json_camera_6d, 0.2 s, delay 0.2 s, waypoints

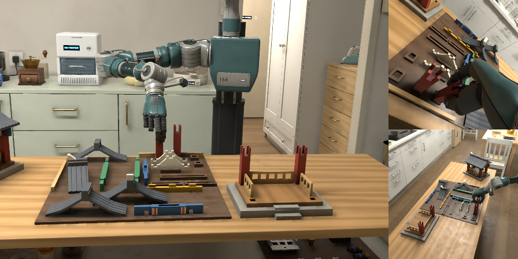R -115 24 1444, -2 97 26, 12 26 -96, 23, tips 15 27 125, 24 64 126, 6 66 126, -10 40 66, -21 39 60. Base. Camera 480, 3 -97 -25
{"arm": {"position": [-0.115, 0.024, 1.444], "rotation": [0.993, -0.012, 0.121, 0.120, 0.259, -0.958], "gripper": 0.023, "thumb": [0.015, 0.027, 0.125], "index": [0.024, 0.064, 0.126], "middle": [0.006, 0.066, 0.126], "ring": [-0.010, 0.040, 0.066], "little": [-0.021, 0.039, 0.060]}, "base": [0.000, 0.000, 0.000]}

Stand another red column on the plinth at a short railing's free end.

{"arm": {"position": [-0.116, 0.024, 1.444], "rotation": [0.993, -0.012, 0.121, 0.120, 0.259, -0.958], "gripper": 0.006, "thumb": [0.016, 0.037, 0.122], "index": [0.023, 0.058, 0.124], "middle": [0.006, 0.060, 0.124], "ring": [-0.010, 0.040, 0.066], "little": [-0.021, 0.039, 0.059]}, "base": [0.000, 0.000, 0.000]}
